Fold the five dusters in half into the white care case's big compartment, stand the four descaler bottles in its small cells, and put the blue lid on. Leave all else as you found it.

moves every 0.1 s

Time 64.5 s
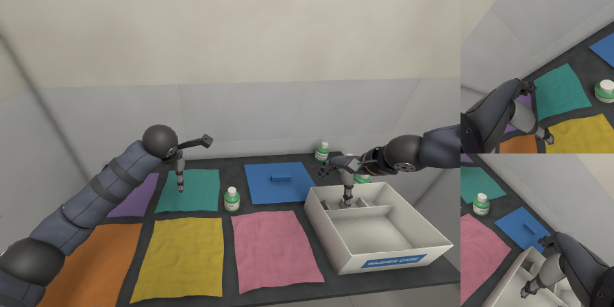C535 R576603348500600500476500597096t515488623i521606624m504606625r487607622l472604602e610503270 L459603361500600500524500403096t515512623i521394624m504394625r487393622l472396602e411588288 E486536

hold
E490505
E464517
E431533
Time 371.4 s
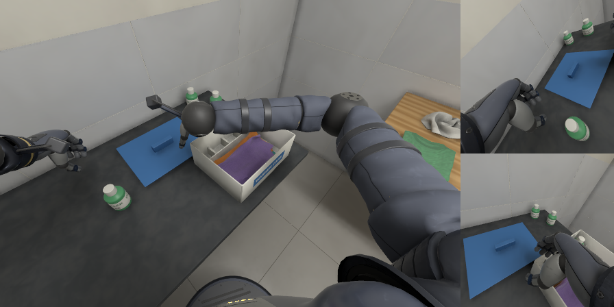C550 R462607355458591505512500599053t515513625i521581626m504581626r487581622l472583610e560565330 L399598325497599513520514403028t515475624i521432625m504432626r488431622l472429609e361554227 E485550

R485504487500488501500e498499500
R489503490500491500500
R492502493500493500500
R496501496
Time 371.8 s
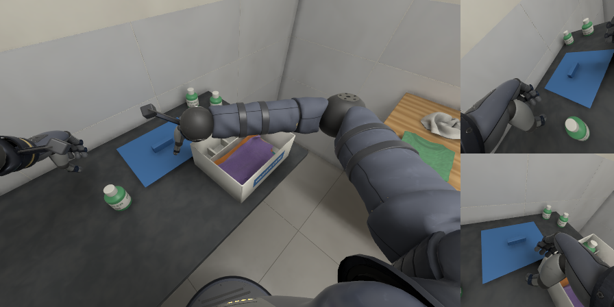C550 R458608351458591500500500600053t515513625i521581626m504581626r487581622l472583610e559565330 L399599325497599513520514403028t515475624i521432625m504432626r488431622l472429609e361554227 E485550

hold
R500500500500500500500
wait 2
B500500508
B500500522
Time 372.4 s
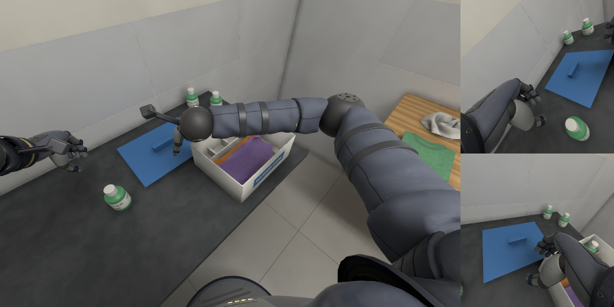C550 R458609351458591500499500600053t515513625i521581626m504581626r487581622l472583610e559565330 L399598325497599513520514403028t515475624i521432625m504432626r488431622l472429609e361554227 E485550

L499500499 B500500539
R498499499 L498500498 B500500553
B500500564
R498499499 L499500498 B500500570
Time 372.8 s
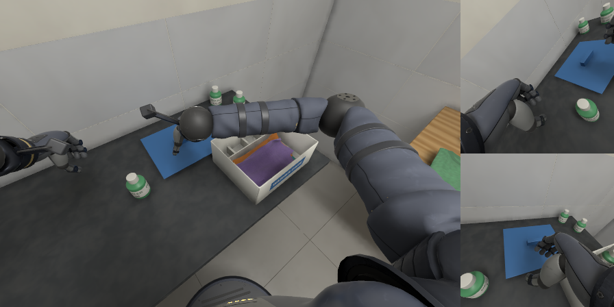C550 R457608351458591500499500600053t515513625i521581626m504581626r487581622l472583610e559565330 L399599325497599513520514403028t515475624i521432625m504432626r488431622l472429609e361554226 E485550

B500500572
B500500570
B500500564
R501500500 B500500554
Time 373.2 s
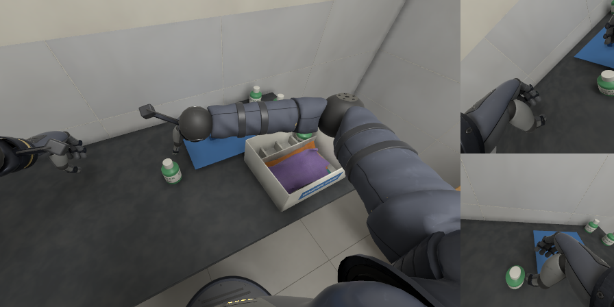C550 R457608351458591500499500600053t515513625i521581626m504581626r487581622l472583610e559565331 L399599325498599513520514403028t515475624i521432625m504432626r488431622l472429609e361554226 E485550

B500500542
L502499501 B500500527
R502500501 B500500512
R503500501 L502499502
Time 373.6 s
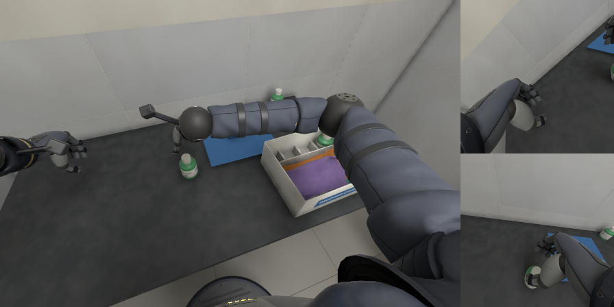C550 R457608351458591500499500600053t515513625i521581626m504581626r487581622l472583610e559565331 L399598325498599514520514403028t515475624i521432625m504432626r488431622l472429609e361554227 E485550

hold
hold
hold
hold
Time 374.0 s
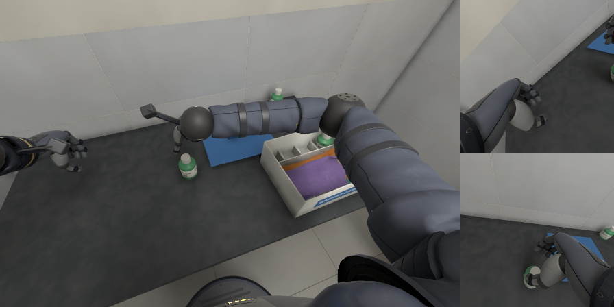C550 R458608351458591500499500600053t515513625i521581626m504581626r487581622l472583610e559565330 L399598325497599513520514403028t515475624i521432625m504432626r488431622l472429609e361554227 E485550

R503507501500501500500
R507515502
R509519502
R507518502
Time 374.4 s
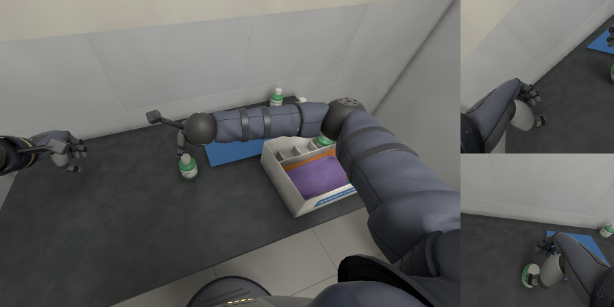C550 R459613352458591500500500600053t515513625i521581626m504581626r487581622l472583610e561568330 L399598325497599513520514403028t515475624i521432625m504432626r488431622l472429609e361554227 E485550

R504518501
R501518500
R500517500e499505499
R500516500t500502500m500499500r500499500l501498500
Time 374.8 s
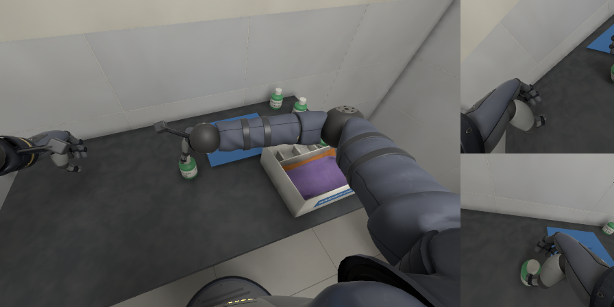C550 R461621352458591500500500600053t515513625i521581626m504581626r487581622l472583610e562572329 L399598325497599513520514403028t515475624i521432625m504432626r488431622l472429609e361554227 E485550

R500513500i500499500
R500511499t500503500i500497500m500497500r500497500l500497500
R500508500t500505499m500498499
R500506500t500502500
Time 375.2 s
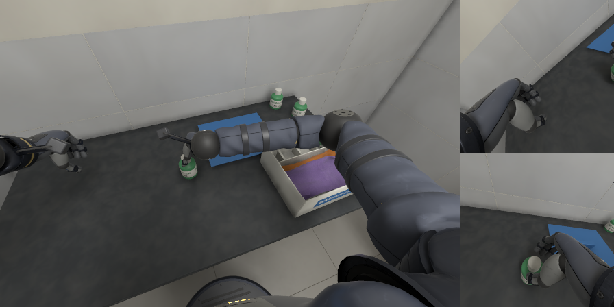C550 R461626352458591500500500600049t515515625i521579626m504579626r487579622l472581610e562574328 L399598325497599513520514403028t515475624i521432625m504432626r488431622l472429609e361554227 E485550

R500503500t500507499i500496499m500497499
Rt500499500i500499499m500499500
R501500500
Rt500501500i500499500r500498500l500498500
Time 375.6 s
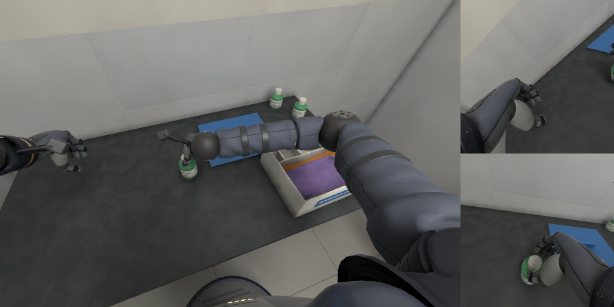C550 R461627352458591500500500600043t515518624i521576625m504577625r487578622l472580610e562575328 L399598325497599513520514403028t515475624i521432625m504432626r488431622l472429609e361554227 E485550

R500501500t500507499i500496500m500499500
Rt500502500i500500501m501500500r500494500l500494500
Rt500507499i500497500m500497500r500494500l500494500
Rt500502500i500496500m500496500r500495500l501496500
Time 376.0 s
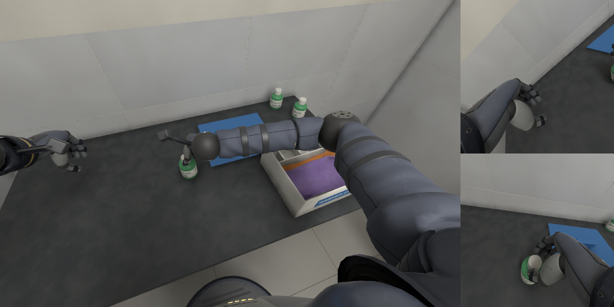C550 R461627352458591500500500600038t515522624i521575625m504576625r487573622l472575610e562575328 L399598325497599513520514403028t515475624i521432625m504432626r488431622l472429609e361554227 E485550

Rt500502501i500495500m500496500r500495500l501496500
Rt500496501i500496500m500496500r500495500l500495500
Ri500496500m500496500r500495500
Ri500495500m500496500r500495500l500495500
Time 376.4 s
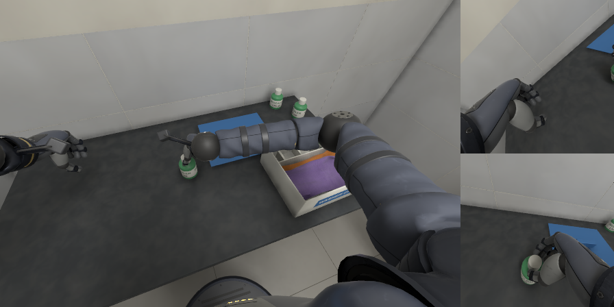C550 R461627352458591500500500600034t515521624i521569625m504571625r487567622l472569610e562575328 L399598325497599513520514403028t515475624i521432625m504432626r488431622l472429609e361554227 E485550

Rm500496500r500495500l500494500
Ri500496500m500496500r500495500l500494500
Ri501500500m500496500r500495500l500494500
Ri500501500m500496500r500495500l500494500
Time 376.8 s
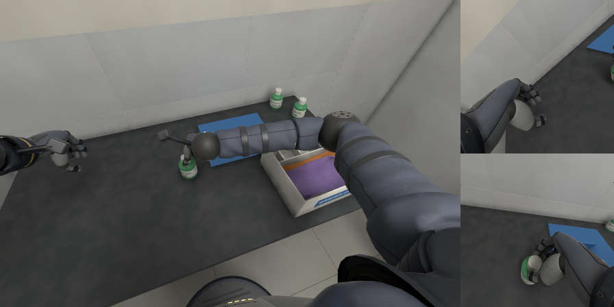C550 R461627352458591500500500600031t515520625i521565625m504566625r487561622l472562610e562575328 L399598325497599513520514403028t515475624i521432625m504432626r488431622l472429609e361554227 E485550

Ri500501500m500496500r500494500l500494500
Rt500503500i500499500m500501500r500499500l500497500
Rt500511498i500495499m500499499r500502500l501503500
Rt501518496i500491498m500497499
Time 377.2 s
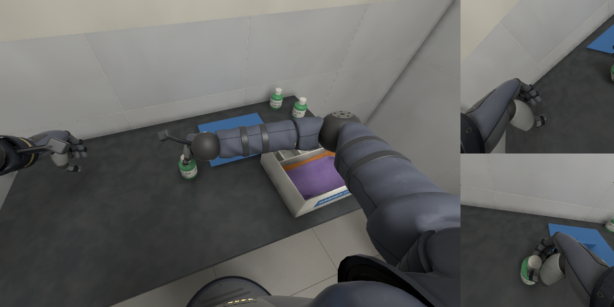C550 R461627352458591500500500600028t515522624i521565625m504565625r487558622l472558610e562575328 L399598325497599513520514403028t515475624i521432625m504432626r488431622l472429609e361554227 E485550

Rt501517496
Ri499491497m500495498
Rt501517496i499489497m501493498r500499500l500499500
Ri499488497r500498500
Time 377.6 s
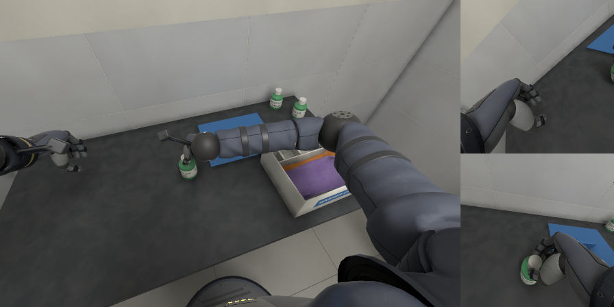C550 R461627352458591500500500600025t515525624i521565625m504564625r487560622l473562610e562575328 L399598325497599513520514403028t515475624i521432625m504432626r488431622l472429609e361554227 E485550

Rt502518496
hold
R501499501t502520495
R501495501i499488496
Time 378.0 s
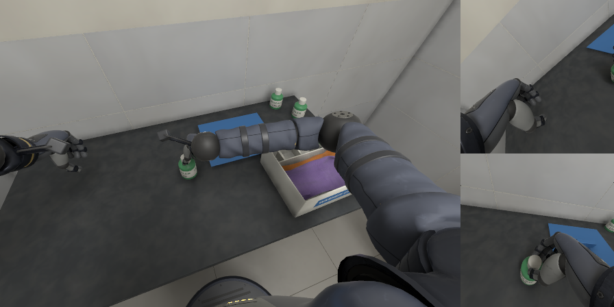C550 R461627352458591500500500600025t515525624i521564626m504564625r487558622l473560610e562575328 L399598325497599513520514403028t515475624i521432625m504432626r488431622l472429609e361554227 E485550

R501489500500501500500
R502481500
R505475500500502500500
R510469500500503500500e508483503
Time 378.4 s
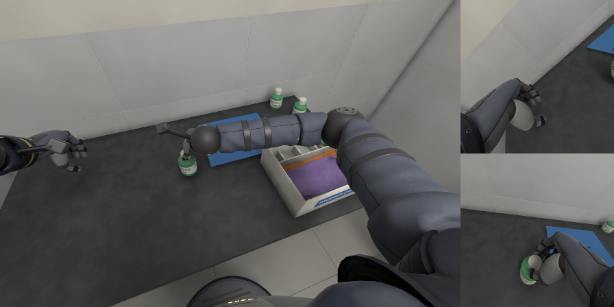C550 R462620352458591501502500600025t515525624i521564626m504564626r487558622l473560610e563572328 L399598325497599513520514403028t515475624i521432625m504432626r488431622l472429609e361554227 E485550

R515466501500504500500e512479503
R521467502500504500500
R525470502500505500500
R529473503500505500500
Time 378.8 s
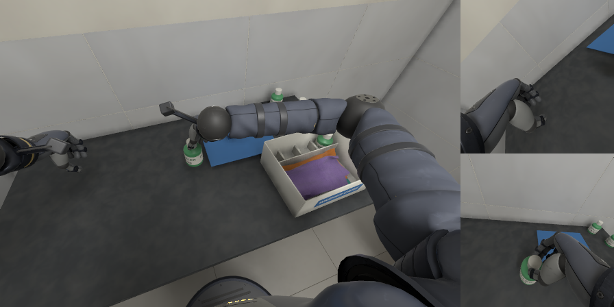C550 R470607353458591504509500600025t515525624i521564626m504564626r487558622l473560610e570564329 L399598325498599513520514403028t515475624i521432625m504432626r488431622l472429609e361554227 E485550

R531476503500505500500
R533479503500506500500e526485494
R534482503500507500500
R536487502499507500500
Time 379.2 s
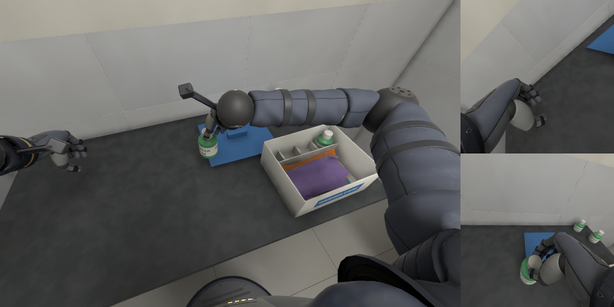C550 R484598355458590508517500598025t515525624i521564626m504564626r487558622l473560610e581559326 L399598325498599513520514403028t515475624i521432625m504432626r488431622l472429609e361554227 E485550

R537491503499507499500
R538493503500507499500
R538493504500507500500
R538495503500507500500e531494483
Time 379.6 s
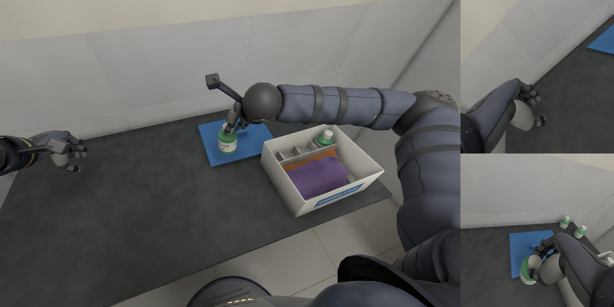C550 R500595356459591512528500596025t515525624i521564626m504564626r487558622l473560610e593558321 L399598325498599513520514403028t515475624i521432625m504432626r488431622l472429609e361554227 E485550

R538495503500507500500
R538495503500507500500m500493497
R538496504500506500500
R538497504500507500500
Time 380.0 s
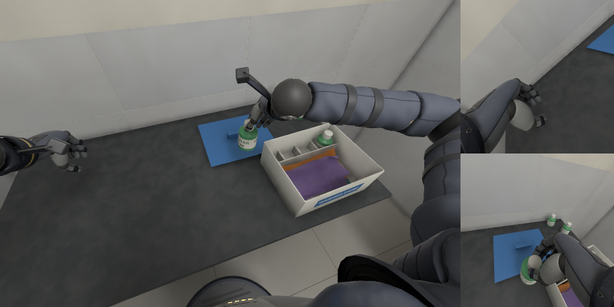C550 R516593358460591516537500593024t515525624i521564626m504564625r487558622l473560610e606556312 L399598325498599513520514403028t515475624i521432625m504432626r488431622l472429609e361554227 E485550

R538498503500507499500
R538498503500507499500
R537499503500507500500
R532503503500506500500
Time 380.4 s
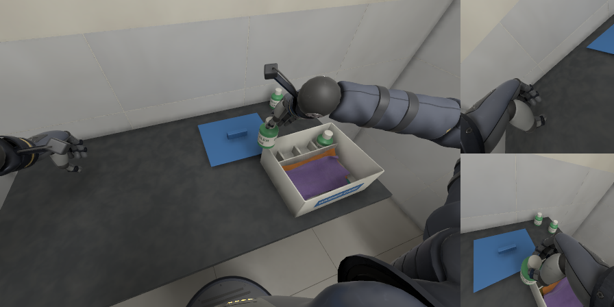C550 R533593359463591520547500589024t515525624i521564626m504564625r487558622l473560610e616556302 L399598325498599513520514403028t515475624i521432625m504432626r488431622l472429609e361554227 E485550

R526507502500505500500
R518509501500504500500
R512507501
R506503501500501499500
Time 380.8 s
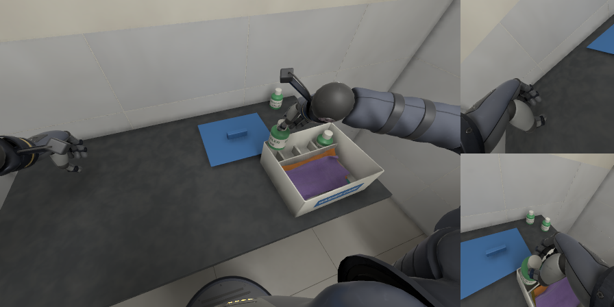C550 R541596360464591522551500586024t515525624i521564626m504564625r487558622l473560610e620556296 L399598325497599513520514403028t515475624i521432625m504432626r488431622l472429609e361554227 E485550

R502501500
hold
hold
hold
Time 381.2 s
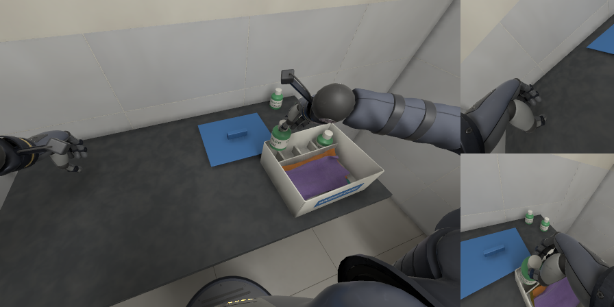C550 R542596360465591522552500586024t515525624i521564626m504564625r487558622l473560610e620556296 L399598325497599513520514403028t515475624i521432625m504432626r488431622l472429609e361554227 E485550

hold
hold
R499498500
hold
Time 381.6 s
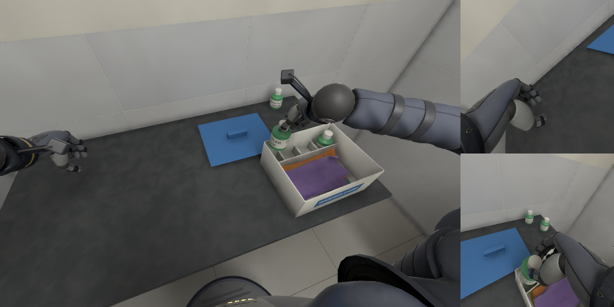C550 R541596360464591522552500586024t515525624i521564626m504564625r487558622l473560610e620556296 L399598325497599513520514403028t515475624i521432625m504432626r488431622l472429609e361554227 E485550

hold
hold
R501502499500500501500
R501506499e503498497
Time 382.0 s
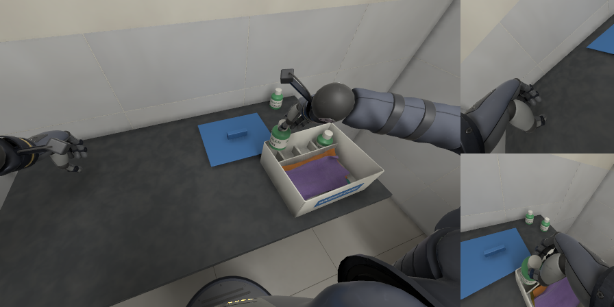C550 R541596360464591522552500586024t515525624i521564626m504564625r487558622l473560610e620556296 L399598325497599513520514403028t515475624i521432625m504432626r488431622l472429609e361554227 E485550

R501510499e502498498
R500511500
R500514500
R500515500
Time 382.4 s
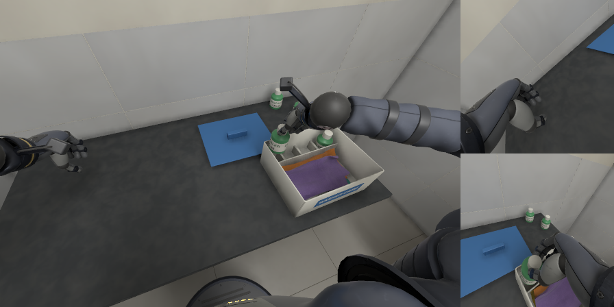C550 R542601360464591522552500586024t515525624i521564626m504564625r487558622l473560610e620556296 L399598325497599513520514403028t515475624i521432625m504432626r488431622l472429609e361554227 E485550

R500515499
R500513499
R500511499
R500508500
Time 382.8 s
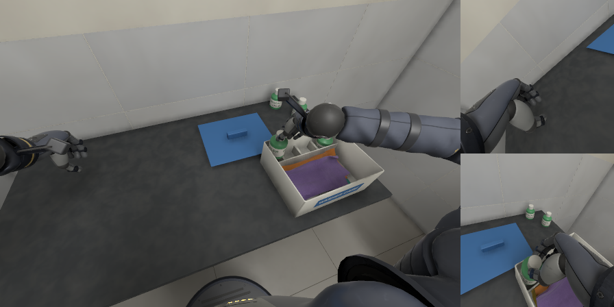C550 R542608360464591522552500586024t515525624i521564626m504564625r487558622l473560610e620558296 L399598325497599513520514403028t515475624i521432625m504432626r488431622l472429609e361554227 E485550

hold
hold
hold
R500501500
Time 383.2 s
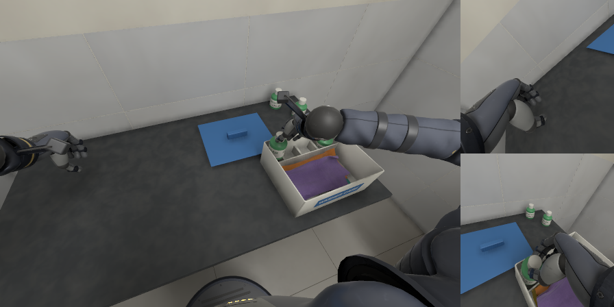C550 R542609360464591522552500586024t515525624i521564626m504564625r487558622l473560610e620558296 L399598325497599513520514403028t515475624i521432625m504432626r488431622l472429609e361554227 E485550

R500503500
R500505500
R500505500
R500505499
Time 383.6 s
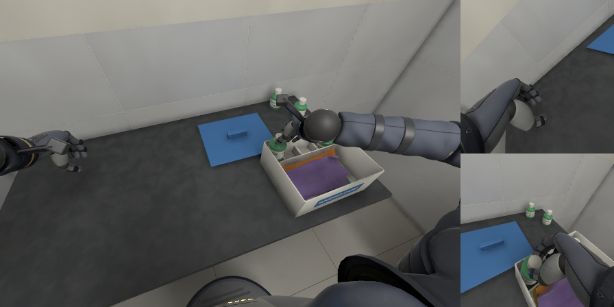C550 R542611360464591522552500586024t515525624i521564626m504564625r487558622l473560610e620559296 L399598325497599513520514403028t515475624i521432625m504432626r488431622l472429609e361554227 E485550

R500505499
R500505500
R500505500
R500505500
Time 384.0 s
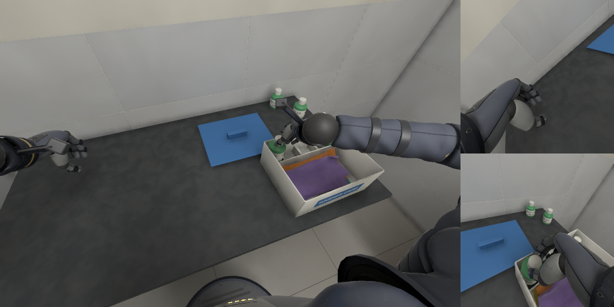C550 R541613360464591522552500586024t515525624i521564626m504564625r487558622l473560610e620560296 L399598325497599513520514403028t515475624i521432625m504432626r488431622l472429609e361554227 E485550

R500505500
R500505499
R500505499501500500500
R500505500
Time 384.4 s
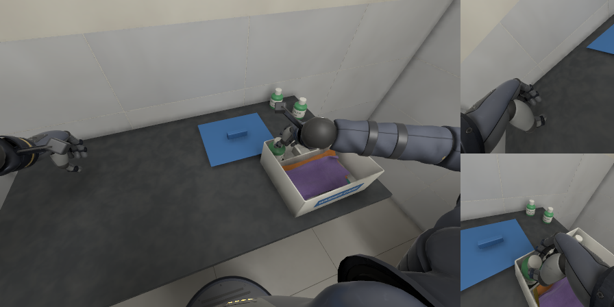C550 R541616360464590522552500586024t515525624i521564626m504564625r487558622l473560610e619561296 L399598325497599513520514403028t515475624i521432625m504432626r488431622l472429609e361554227 E485550

R500505500
R500505500
R500505499
R500505499
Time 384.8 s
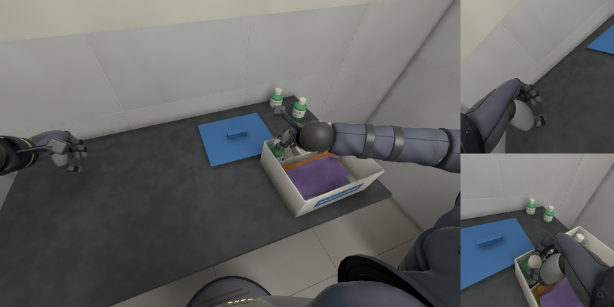C550 R541618360464590523552499586024t515525624i521564626m504564625r487558622l473560610e619561296 L399598325497599513520514403028t515475624i521432625m504432626r488431622l472429609e361554227 E485550

R500505500
R500505500
R500505500
R500505500
